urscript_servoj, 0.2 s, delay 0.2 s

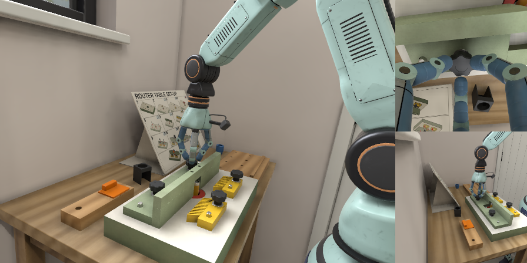R joints 21 9 115 6 45 -73, 370 -146 77, 0 1 -100, 67 74 1, 25, tips 0 -21 147, 18 11 147, -18 10 147. Torso joints 171. Base. Camera 167 481 312, 29 -93 -23, -94 -32 10
servoj([0.3730, 0.1634, 2.0149, 0.1081, 0.7852, -1.2809])
rq_move(210)
set_thumb([0.000, -0.021, 0.147])
set_index([0.018, 0.011, 0.147])
set_middle([-0.018, 0.010, 0.147])
set_torso([0.171])
set_base([0.000, 0.000, 0.0000])

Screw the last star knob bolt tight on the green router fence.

servoj([0.3719, 0.1685, 2.0159, 0.1060, 0.7786, -1.8969])
set_middle([-0.019, 0.010, 0.147])
